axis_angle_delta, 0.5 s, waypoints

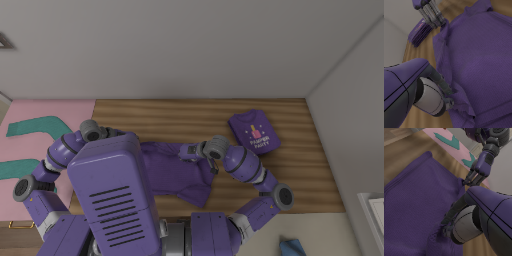R 411 -130 81, 11 0 -99, 13 99 2, 0, tips 14 46 122, 22 57 125, 4 53 124, -13 51 122. L 483 138 49, 12 0 -99, -6 100 -1, 0, tips 15 -45 122, 21 -59 126, 4 -52 123, -12 -52 122. Base. Camera 143 -121 903, 46 -3 -89, -1 -100 3

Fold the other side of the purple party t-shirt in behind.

right position: -2.2 0.0 -3.8; rotation: 0.30 0.28 -0.91 2.1; thumb: 0.2 1.1 -0.5; index: -0.1 -1.2 -0.5; middle: 0.0 -0.1 -0.1; ring: 0.0 0.0 0.0
left position: -1.2 0.0 -1.6; rotation: -0.02 -1.00 0.05 0.8; thumb: 0.2 -1.2 -0.5; index: -0.1 1.3 -0.5; middle: 0.0 0.0 0.0; ring: 0.0 -0.1 0.0
